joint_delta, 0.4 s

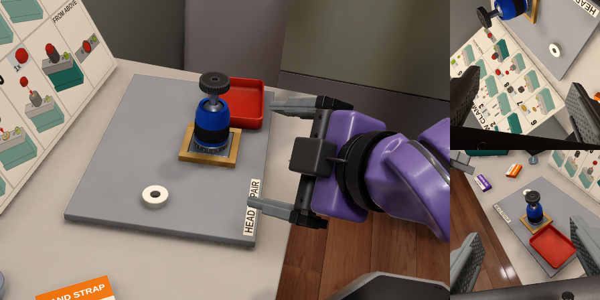R joints 142 74 68 143 98 43 1, 380 -63 310, 43 75 -50, 87 -49 2, 94. L joints 115 122 74 133 -45 -61 33, 411 341 188, 62 -60 -50, 8 69 -72, 94. Torso joints 728. Base. Camera 415 803 570, 8 -77 -64, -99 -16 6

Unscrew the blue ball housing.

L544367482515376442188500 B500500500
